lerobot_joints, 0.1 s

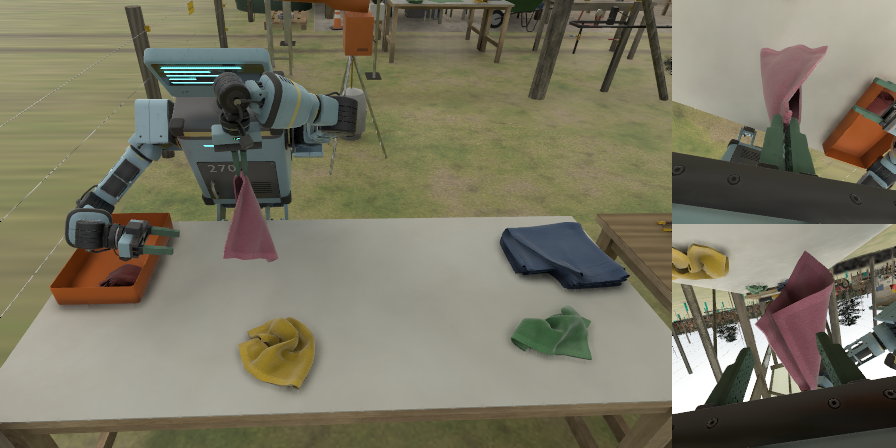R joints 60 41 -27 102 122 -68 118, 486 -130 205, -3 98 -18, -100 -4 -2, 69. L joints 146 19 -85 78 124 -111 -102, 463 81 413, -13 -3 -99, 18 -98 1, 5. Torso joints 412. Base. Camera 1425 269 931, -81 5 -58, 5 100 1
{"right_j1.pos": 60.3, "right_j2.pos": 41.4, "right_j3.pos": -27.2, "right_j4.pos": 101.8, "right_j5.pos": 121.9, "right_j6.pos": -68.2, "right_j7.pos": 117.6, "right_grip.pos": 62, "left_j1.pos": 145.5, "left_j2.pos": 19.4, "left_j3.pos": -84.7, "left_j4.pos": 78.3, "left_j5.pos": 123.6, "left_j6.pos": -110.6, "left_j7.pos": -102.3, "left_grip.pos": 4, "t1.pos": 411.7, "forward.pos": 0.0, "left.pos": 0.0, "turn_left.pos": 0.0}

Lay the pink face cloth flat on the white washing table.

{"right_j1.pos": 59.8, "right_j2.pos": 37.4, "right_j3.pos": -25.7, "right_j4.pos": 96.7, "right_j5.pos": 126.1, "right_j6.pos": -70.3, "right_j7.pos": 112.9, "right_grip.pos": 62, "left_j1.pos": 145.5, "left_j2.pos": 19.4, "left_j3.pos": -84.7, "left_j4.pos": 78.3, "left_j5.pos": 123.6, "left_j6.pos": -110.7, "left_j7.pos": -102.5, "left_grip.pos": 0, "t1.pos": 411.7, "forward.pos": -0.1, "left.pos": 0.1, "turn_left.pos": 0.0}
